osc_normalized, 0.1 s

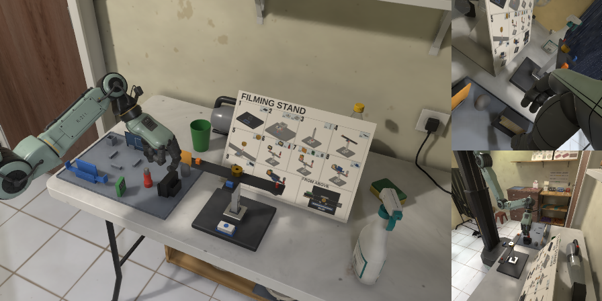R 593 -172 116, 0 0 -100, 10 -100 0, 53, tips 19 20 149, 31 92 150, 8 92 150, -13 48 80. Camera -86 -783 862, 68 39 -62, 51 -86 2

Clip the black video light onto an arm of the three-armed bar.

[-0.001, -0.082, -0.051, 0.000, 0.000, 0.000, 0.08, 0.000, 0.000, 0.000, 0.000, 0.000, 0.000, 0.000, 0.000, 0.000, 0.000, 0.000, 0.000]
